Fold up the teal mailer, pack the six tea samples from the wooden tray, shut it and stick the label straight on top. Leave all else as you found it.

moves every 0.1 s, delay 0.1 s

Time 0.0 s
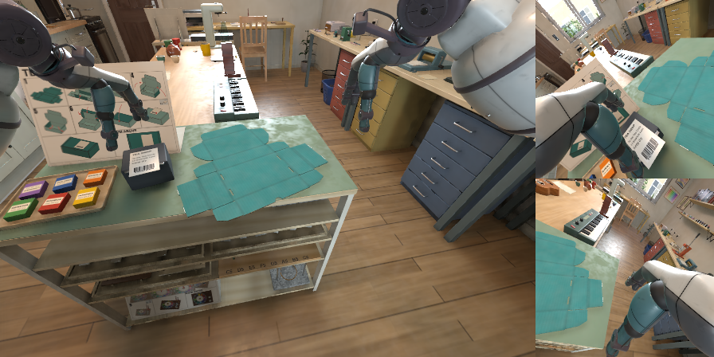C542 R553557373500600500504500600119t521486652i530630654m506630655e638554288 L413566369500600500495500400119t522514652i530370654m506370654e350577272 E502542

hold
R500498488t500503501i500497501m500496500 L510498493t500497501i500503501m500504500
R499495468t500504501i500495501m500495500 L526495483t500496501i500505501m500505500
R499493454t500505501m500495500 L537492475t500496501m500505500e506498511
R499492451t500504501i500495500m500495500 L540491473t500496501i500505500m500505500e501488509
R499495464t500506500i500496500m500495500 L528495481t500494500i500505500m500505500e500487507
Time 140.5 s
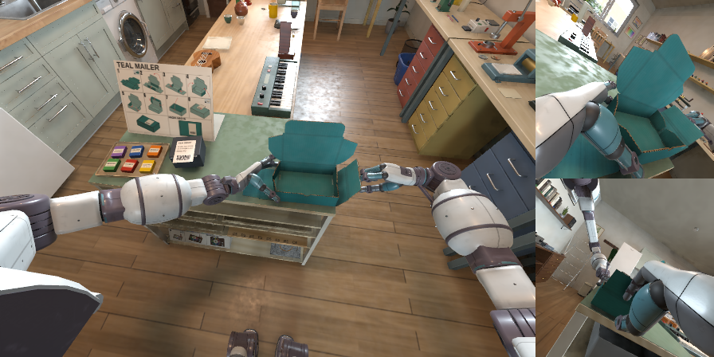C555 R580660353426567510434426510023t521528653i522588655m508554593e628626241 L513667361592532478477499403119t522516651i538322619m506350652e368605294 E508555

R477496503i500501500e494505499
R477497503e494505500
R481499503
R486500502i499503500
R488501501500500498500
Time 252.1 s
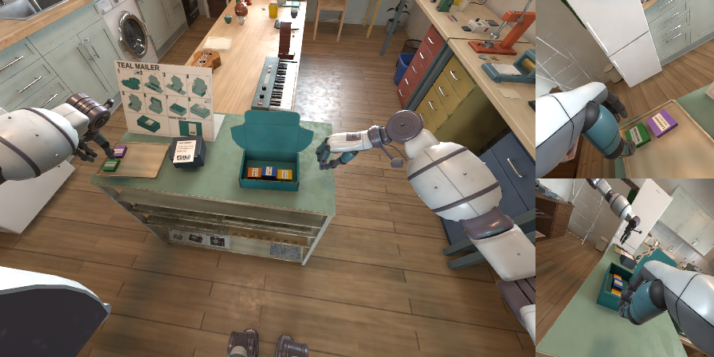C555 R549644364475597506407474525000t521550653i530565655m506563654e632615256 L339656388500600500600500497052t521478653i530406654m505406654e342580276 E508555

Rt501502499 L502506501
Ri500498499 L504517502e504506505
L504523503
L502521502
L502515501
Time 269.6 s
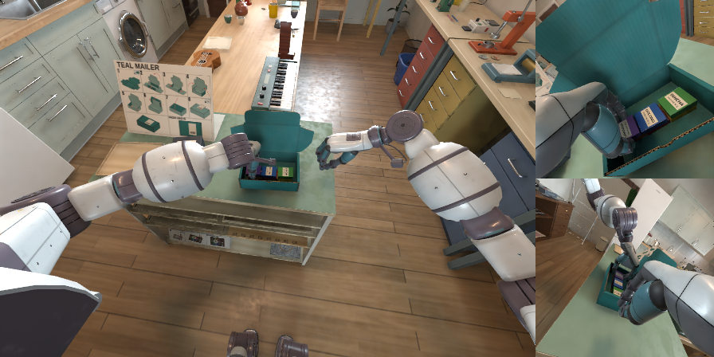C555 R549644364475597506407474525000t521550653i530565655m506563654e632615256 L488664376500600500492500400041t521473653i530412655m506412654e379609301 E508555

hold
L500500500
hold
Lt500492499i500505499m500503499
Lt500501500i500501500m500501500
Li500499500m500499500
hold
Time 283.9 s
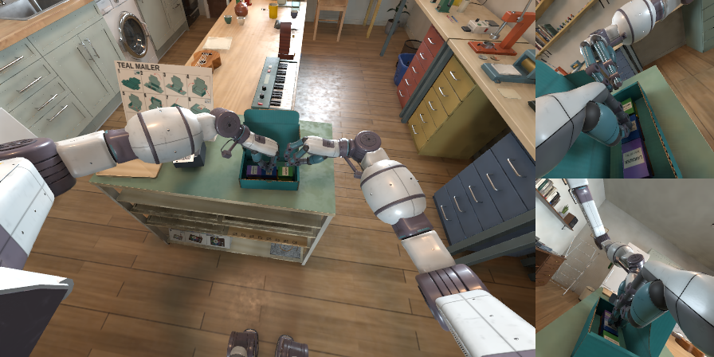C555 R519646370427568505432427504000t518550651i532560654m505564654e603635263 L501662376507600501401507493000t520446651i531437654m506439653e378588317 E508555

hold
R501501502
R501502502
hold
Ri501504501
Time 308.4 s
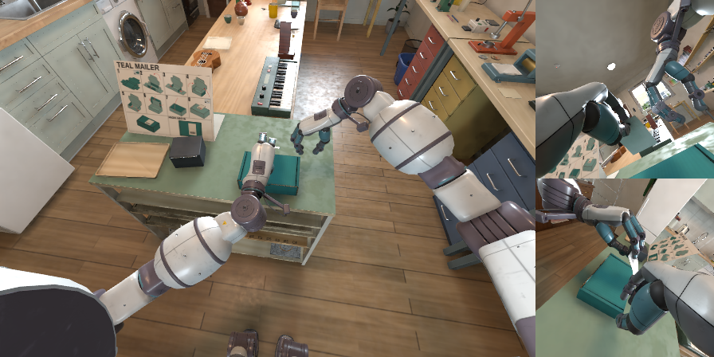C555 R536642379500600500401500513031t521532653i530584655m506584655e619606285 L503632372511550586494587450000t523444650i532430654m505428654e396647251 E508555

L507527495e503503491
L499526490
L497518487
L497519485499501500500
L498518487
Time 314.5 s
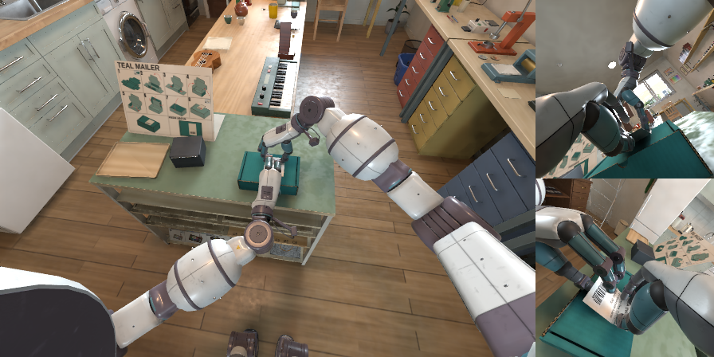C555 R507656381500600500401500513031t522532653i530584655m506584654e602613293 L506648363508550586496587450031t521470654i530420654m506419654e401650241 E508555

Ri500500499 L499500498t498495499
L499500497t498495499
L499499497
L500499496t498496499
Rt497499500m500503501 L500499495
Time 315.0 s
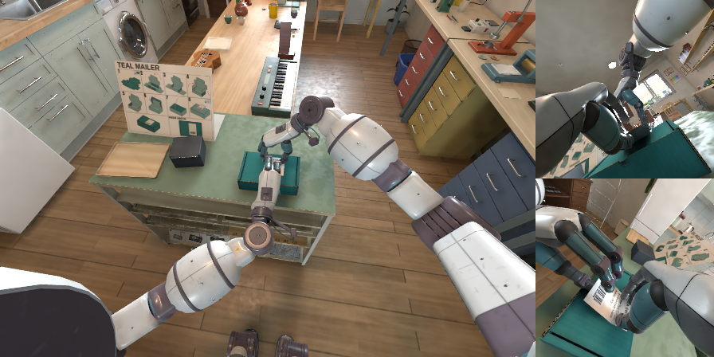C555 R507656380500600500401500513031t522532654i530584654m506583655e602613293 L505649362508550586495587450026t521465653i530420654m506419654e401650240 E508555

L500499494
L499498492t499497499
Rt497499499 L499498490
L499499488t499496499
Rm500503501 L499501491t501501500
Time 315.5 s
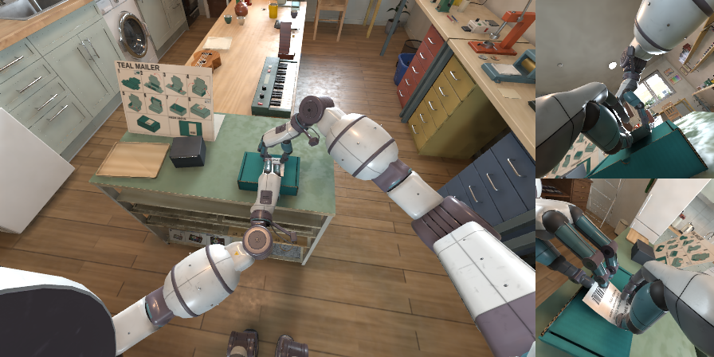C555 R507656381500600500401500513031t521532653i530584654m506584654e602613293 L505648358508550586495587450023t520463653i530420654m506419654e400650238 E508555

R502510500499499501500
Rt499503500i500499500m500500501 L500501500
Rt500508499i500495499m500497499
Rt501515497i500491498m500495499
Rt501516496i500491498m500494498
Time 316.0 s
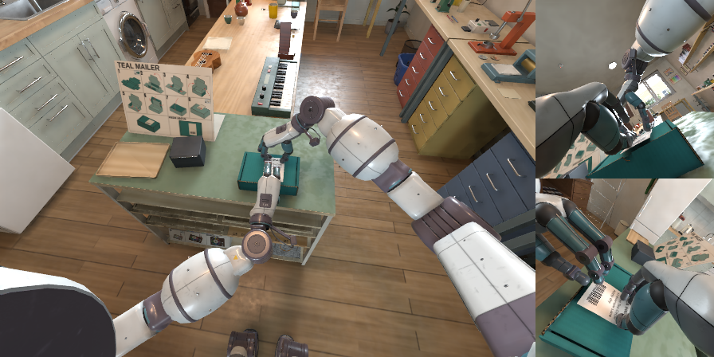C555 R507656381500600500401500513028t522533653i530581654m506583654e602614293 L505648356508550586495587450024t521464653i530420654m506419654e399650236 E508555

R499509500t501512497i500495499m500497499
Rt500505499i500501500m500501500 L500502502
Rt500496502i500505502m500503502 L499501503
Rt499494502i500507502m500504502
Rt499492502m500504502 L500501501
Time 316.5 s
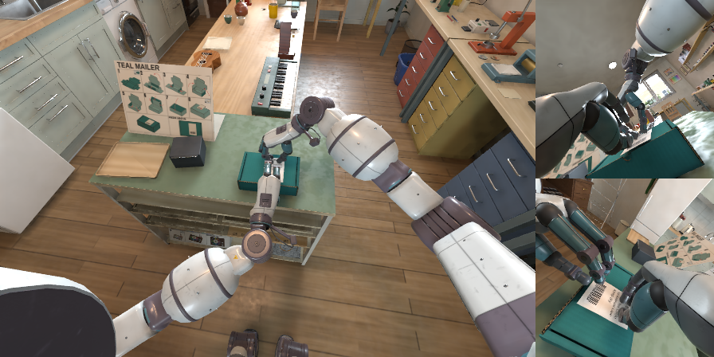C555 R507656381500600500401500513012t523544650i530575652m506578652e602614293 L505648357508550586495587450024t521464653i530420654m506419654e399650236 E508555

Ri500506502m500504502
Rt499491503i500506502m500505502
R500503499i500506502 L499500493t501505500i500496500m500496500
R499494499t499492502i500506501 L497498479t501508500i500492500m500492500e491497488
R498490493 L493495472499501500500t500511500i500489500m500490500
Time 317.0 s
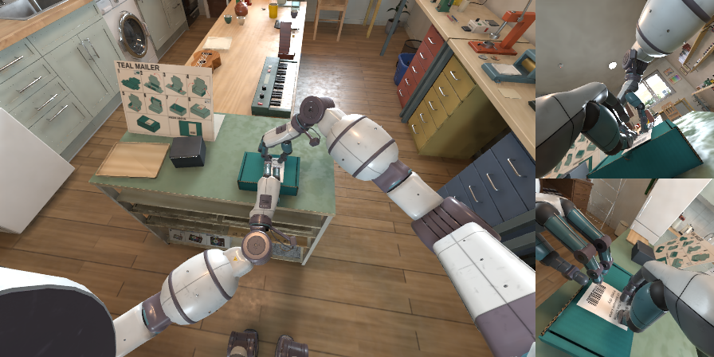C555 R506656380499600500401499513022t522539652i530580654m506582654e602614292 L504648354508550586495587450028t521466653i530418654m506417654e399650234 E508555

R497491484i500501500 L486491475498502501500t500512500i500489500m500489500
R497496477t500497500i500502500m500501500 L473488486496504501500t500512500i500489500m500489500
R497500475 L458486500492507502500t500512500i500489500m500489500e443467507
R497504482 L449483510489509503500t500511500i500489500m500489500e435458510
R498512492 L445482513489510503500t500511500i500488500m500489500e440455500
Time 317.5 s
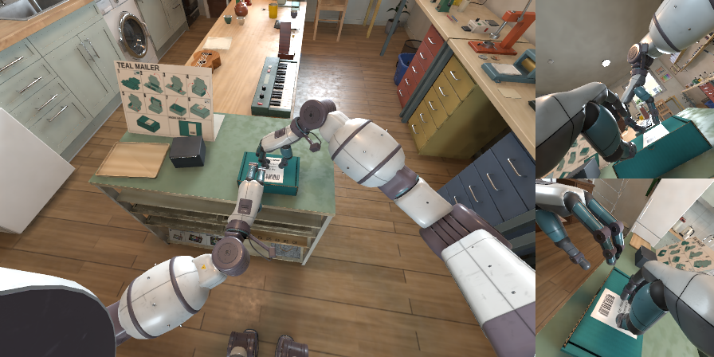C555 R505652371500600500401500513031t521533653i530584654m506584654e605615289 L490642347513558580489581443063t521484653i530400655m506400654e381640231 E508555

R499515498 L445482511489510503500t500510500i500490500m500490500e445452494
R500510499 L445481510489510503500e446446497
R501504500 L446480511489510503500e446438502
L446482512488509503500e448430506
R500500500 L449483512489509503500e453423511
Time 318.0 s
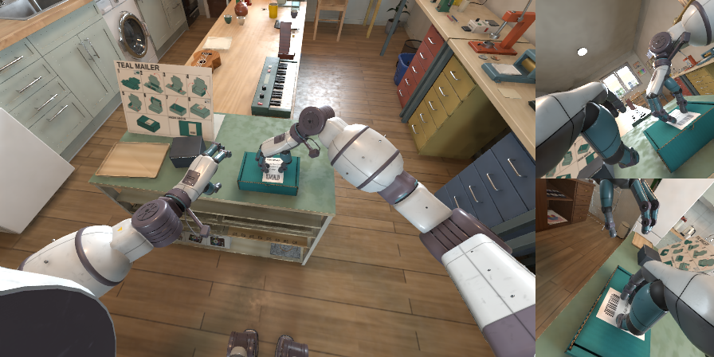C555 R505656369499600500401499513031t521532653i530584654m506584654e606616287 L461633352523574563472567431086t521495653i530389655m506389654e350611231 E508555

R500493500t501500501 L457485510491508503500e459420515
R499489493 L471490507494505502500e474438515
R498490481 L488495504
R498501477
R499511487
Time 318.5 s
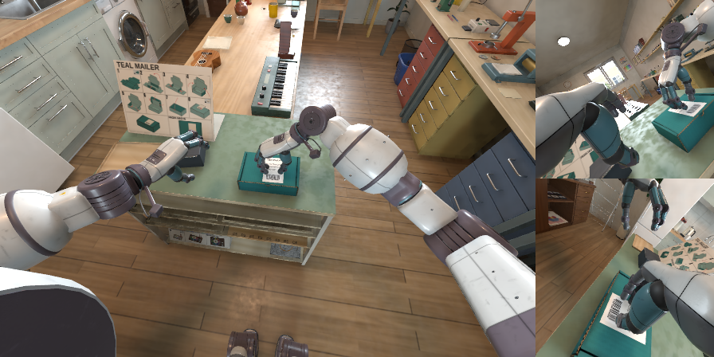C555 R504653364500600500401500513031t522532654i530584654m506584654e608616285 L445628355527582551462558427086t521495653i530389655m505389654e332578237 E508555

R499512497
R499510500
R500505501 L499501500
hold
R500496500t498500499
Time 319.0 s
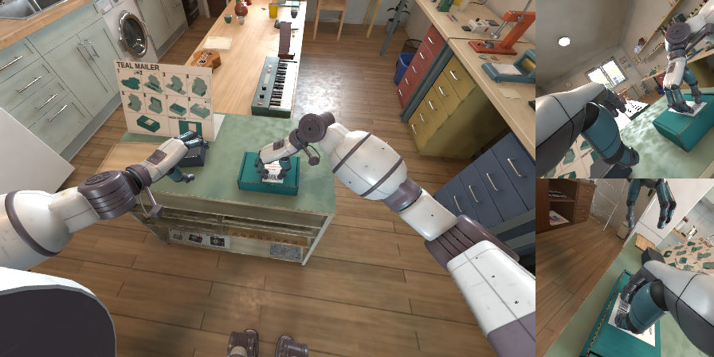C555 R504656362500600500401500513032t523532654i530584654m506584654e608618283 L445627355526582551462558427086t521495653i530389655m505389654e332579237 E508555

R501482500
R508470501501501502500
R520469500501502503500
R534475498500504504500
R547481498500505506500
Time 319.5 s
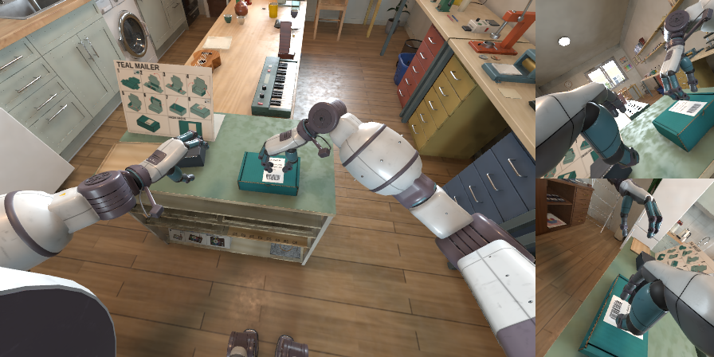C555 R510644362497600501401497515032t521532653i530584654m506584654e613615283 L445627355526582551463558427086t521495653i530389655m505389654e333579237 E508555

R550488498501505507500
R545492498501505506500
R531494499500504504500
R513497500
hold
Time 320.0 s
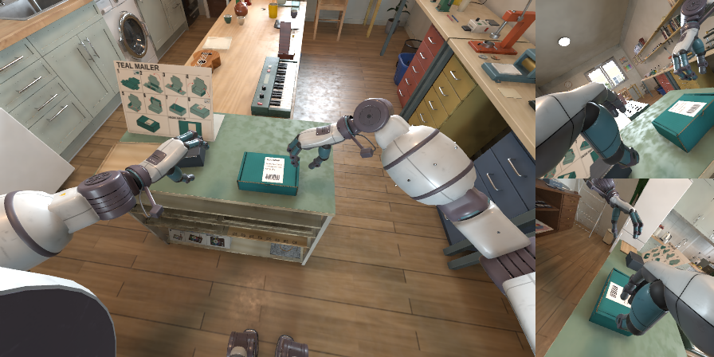C555 R530638361487599503404487523032t521532653i530584654m506584654e628612269 L445627355526582551462558427086t521495653i530389655m505389654e332579237 E508555

R499501501
hold
hold
hold
R501501500 L501499499
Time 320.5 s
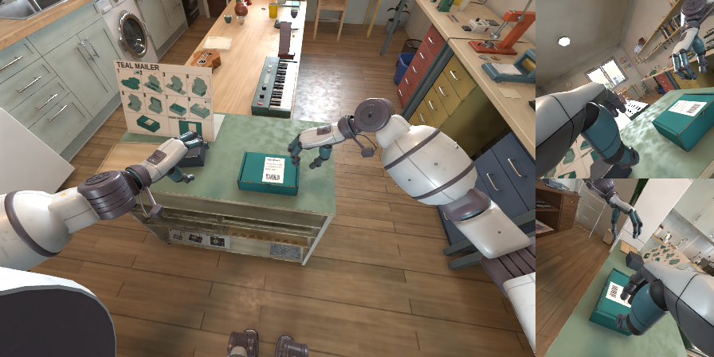C555 R530638361487599503404487523032t521532653i530584654m506584654e628611269 L445627355526582551462558427086t521495653i530389655m505389654e332579237 E508555

L501499498
hold
R500500499
hold
Rt501498500i500502500m500502500
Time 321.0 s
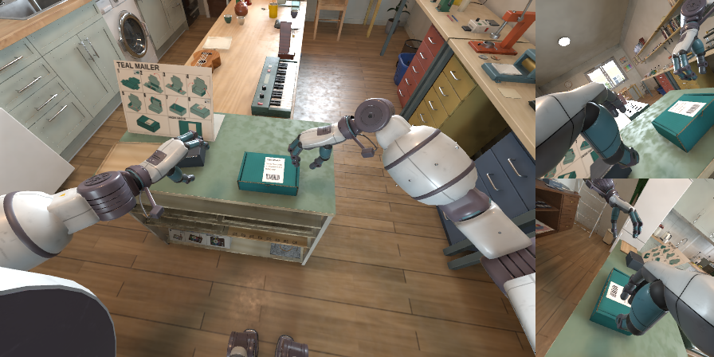C555 R531638361487599503404487523032t521532653i530584654m506584654e628611269 L445627355526582551462558427086t521495653i530389655m505389654e332578237 E508555

R503499500t501495500i500505500m500505500
R508496499500501501500t500492500i500508500m500508500
R514492498501501502500t500490500i500510500m500510500
R520490497501502502500t500489500i500511500m500511500
R523488496500502503500t500488500i500511500m500511500
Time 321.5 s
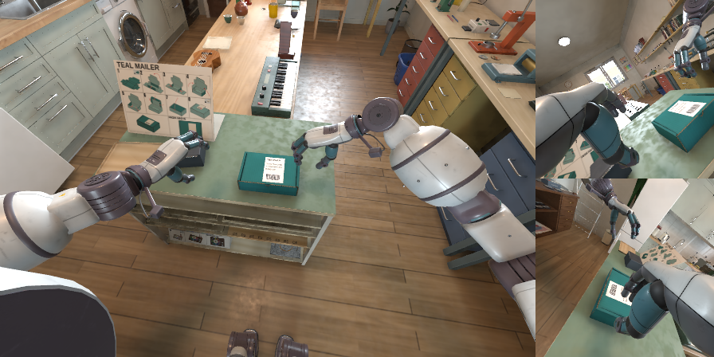C555 R535636361486599504404485524050t521523653i530593654m506593654e631611266 L445627355526582551462558427086t521495653i530389655m505389654e332578236 E508555

R524487496500503503500t500488500i500511500m500511500
R523488496501503503500t500488500i500511500m500511500
R523488497501502502500t500490500i500509500m500510500
R520490498500502502500i500506500m500506500
R515491498500502502500
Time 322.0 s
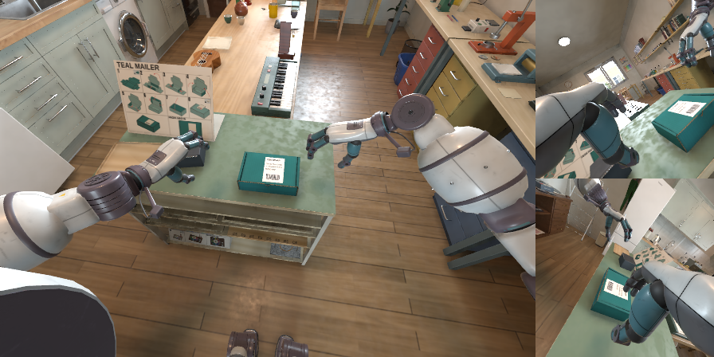C555 R548629359481598506406480528084t521506653i530610654m506610654e638607258 L445627355526582551462558427086t521495653i530389655m505389654e332578237 E508555

R509496498
R504498500
hold
hold
hold
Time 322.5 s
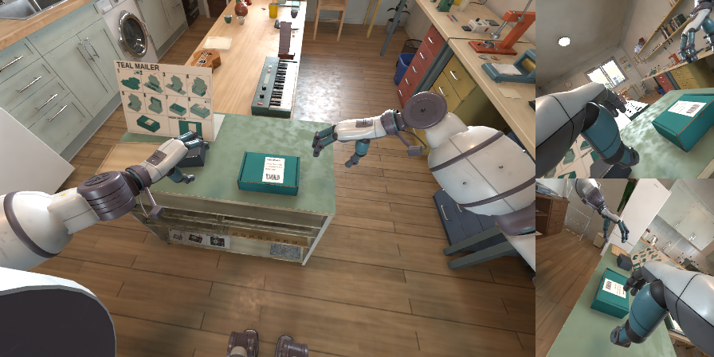C555 R551627359480598506407479530087t521504653i530611654m506611654e641605256 L445627355526582551463558427086t521495653i530389655m505389654e332578236 E508555

hold
hold
hold
hold
hold
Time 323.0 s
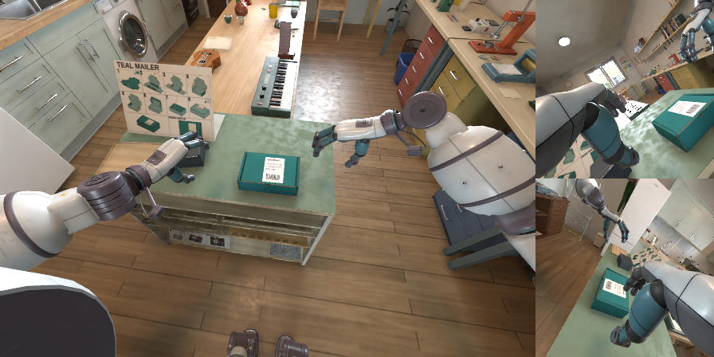C555 R551628359480598506407479530087t521504653i530611654m506611654e641605256 L445627355526582551462558427086t521495653i530389655m505389654e332578237 E508555

hold
hold
hold
hold
hold
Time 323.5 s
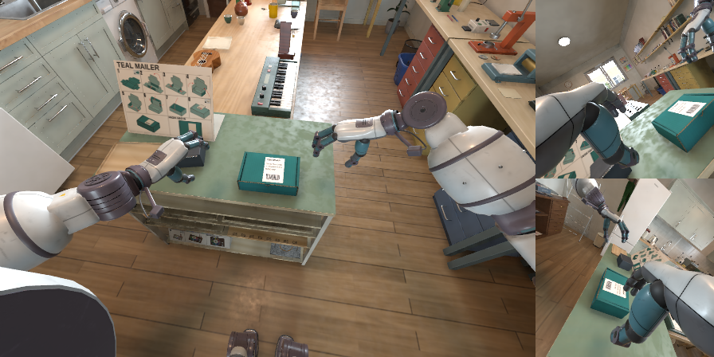C555 R551628359480598506407479530087t521504653i530611654m506611654e641605256 L445627355526582551462558427086t521495653i530389655m505389654e332578237 E508555

done
